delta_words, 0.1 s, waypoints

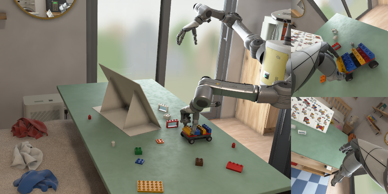R 306 415 2221, 0 100 0, -97 0 -22, 104, tips 9 -10 133, 25 112 135, 6 113 135, -11 113 131. L 250 688 1462, 0 100 0, 38 0 -92, 37, tips 13 -15 134, 16 -88 135, 7 -48 68, -11 -46 60. Base. Camera 749, 2 34 94, 100 -6 0

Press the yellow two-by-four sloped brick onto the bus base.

R left 1 near 1 tipaway 0t500500500 L down 1 away 1 close 15t503465492i504534492m500500500r500501501 B500500500
